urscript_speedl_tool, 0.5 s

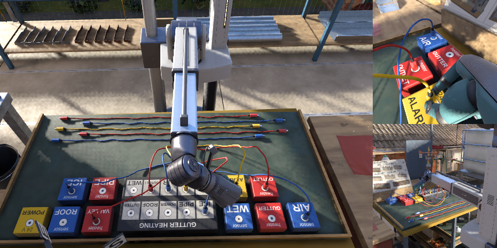R 151 768 389, 36 76 54, 72 14 -68, 0, tips 15 38 121, 16 62 122, 7 32 70, -7 29 63, -17 31 56. Base. Camera 849, 0 77 64, 100 0 0

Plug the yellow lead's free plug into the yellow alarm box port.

speedl(in_tool([-0.007, -0.001, 0.005, -0.02, -0.03, -0.01]), a=5)
rq_move(253)
set_thumb([-0.001, -0.008, 0.004])
set_index([-0.002, 0.005, 0.002])
set_middle([0.000, 0.000, 0.000])
set_ring([0.000, 0.000, 0.000])
set_little([0.000, 0.000, 0.000])
set_base([0.000, 0.000, 0.000])
